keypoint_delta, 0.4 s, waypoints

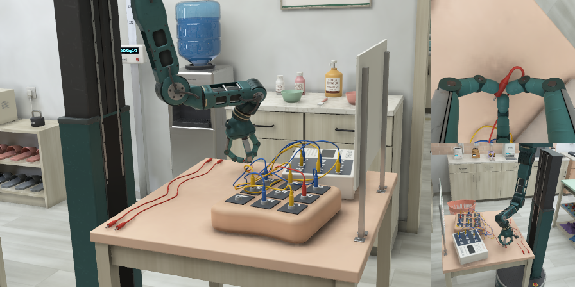R 84 518 1796, 17 98 2, 94 -16 -32, 13, tips 0 -16 136, 12 7 135, -12 7 135. Base. Camera 552, -1 24 97, 100 4 0

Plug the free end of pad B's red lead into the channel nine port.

R489485479560487510536481533t500503498i499499499m503498498
